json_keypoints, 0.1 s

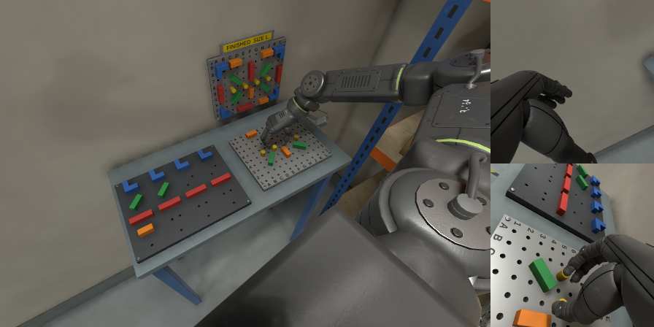R 426 -419 945, -1 -1 -100, 47 88 -2, 31, tips 12 17 105, 20 60 105, 6 61 105, -8 35 54, -18 33 49. L 460 219 1209, 0 0 -100, -100 0 0, 81, tips 13 10 103, 18 -89 104, 3 -90 105, -11 -90 102, -24 -88 86. Base. Head -38 53. Camera 111 -47 1480, 47 -37 -80, -62 -78 0
{"right": {"points": [427.6, -417.2, 1065.1, 414.0, -441.3, 945.6, 437.8, -396.6, 944.6], "thumb": [12.3, 17.5, 104.7], "index": [19.9, 60.5, 105.4], "middle": [5.6, 61.0, 105.1], "ring": [-8.0, 34.5, 53.7], "little": [-17.6, 33.1, 49.2]}, "left": {"points": [460.2, 219.3, 1328.8, 409.6, 219.5, 1208.9, 510.2, 219.5, 1208.6], "thumb": [12.6, 10.3, 103.3], "index": [17.7, -89.0, 104.3], "middle": [3.3, -89.5, 105.2], "ring": [-10.5, -90.1, 102.1], "little": [-23.7, -87.9, 85.7]}, "base": [0.0, 0.0, 0.000], "head": [-0.672, 0.924]}

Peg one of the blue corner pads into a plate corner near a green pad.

{"right": {"points": [442.9, -397.9, 1067.7, 422.7, -416.4, 948.1, 459.2, -380.9, 947.3], "thumb": [12.5, 17.2, 104.7], "index": [19.8, 60.5, 105.4], "middle": [5.7, 60.9, 105.1], "ring": [-8.1, 34.6, 54.6], "little": [-17.4, 33.2, 49.3]}, "left": {"points": [460.1, 219.1, 1328.8, 409.7, 219.2, 1208.8, 510.3, 219.3, 1208.7]}, "base": [-0.1, -0.1, 0.000]}
